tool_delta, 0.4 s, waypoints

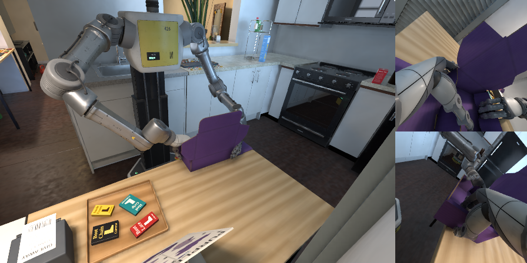R -31 564 681, 14 99 8, 87 -16 47, 41, tips 14 24 134, 24 81 135, 6 80 136, -11 78 132. L 158 531 738, -85 10 -52, -53 -21 82, 104, tips 7 24 127, 26 -124 130, 6 -126 134, -13 -124 128. Base. Camera 1397, 3 53 85, 100 -5 0

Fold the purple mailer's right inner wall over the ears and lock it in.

R498492501499501501493t501507501i500501500m500498500r500500499 L494499501500501504500t501494503i500501501m500500500r500500500 B500500500
